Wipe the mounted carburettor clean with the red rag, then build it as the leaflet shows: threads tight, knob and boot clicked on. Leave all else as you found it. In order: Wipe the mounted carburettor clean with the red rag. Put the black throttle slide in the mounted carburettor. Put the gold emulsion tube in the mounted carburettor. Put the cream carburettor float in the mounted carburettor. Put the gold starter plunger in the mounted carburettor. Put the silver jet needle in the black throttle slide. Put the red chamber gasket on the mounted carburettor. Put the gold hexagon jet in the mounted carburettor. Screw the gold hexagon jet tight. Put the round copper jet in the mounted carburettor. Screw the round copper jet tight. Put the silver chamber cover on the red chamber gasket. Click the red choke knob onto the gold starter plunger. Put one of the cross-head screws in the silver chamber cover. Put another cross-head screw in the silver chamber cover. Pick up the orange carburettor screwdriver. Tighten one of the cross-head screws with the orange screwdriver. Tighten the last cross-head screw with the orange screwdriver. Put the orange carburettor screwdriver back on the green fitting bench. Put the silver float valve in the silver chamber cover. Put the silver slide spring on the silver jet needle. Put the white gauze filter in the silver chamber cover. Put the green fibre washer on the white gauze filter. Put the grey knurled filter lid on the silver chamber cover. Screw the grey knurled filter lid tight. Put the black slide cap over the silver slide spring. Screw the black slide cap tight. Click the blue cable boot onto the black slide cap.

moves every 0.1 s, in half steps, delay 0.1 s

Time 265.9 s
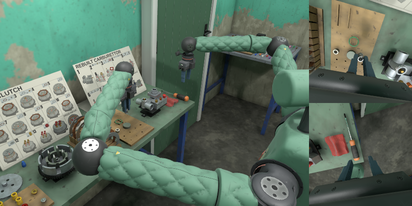C531 R549667593500600500562500579046e676612595 L471674525500600500561500579017e457637400

L567456571
L567458569
L562462564
L547480549
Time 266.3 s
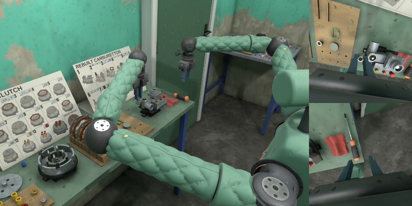C531 R549667593500600500562500579046e676612595 L485666541500600500561500579017e463632417

L532498531
L515504514
L504500501
hold
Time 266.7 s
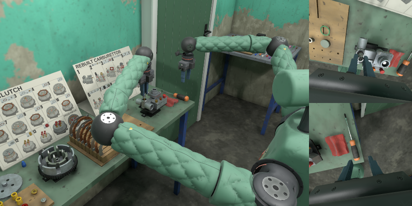C531 R549667593500600500562500579046e676612594 L490666545500600500561500579017e465632422

hold
hold
L502500498
L502506498
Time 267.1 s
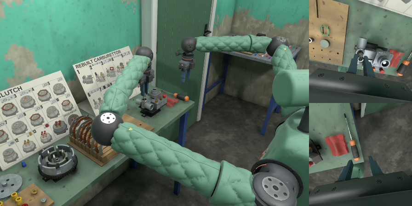C531 R549667593500600500562500579046e676612594 L490666545500600500561500579017e465632422

L501508496
L501508496
L501508496
L502510498
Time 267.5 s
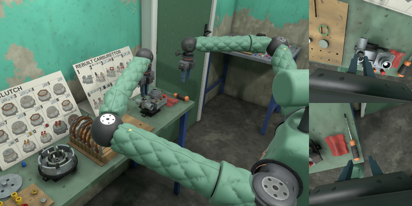C531 R549667593500600500562500579046e676612594 L490669545500600500561500579017e465633422

L500508498
hold
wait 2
L501498496500500500510
L501498496500500500507
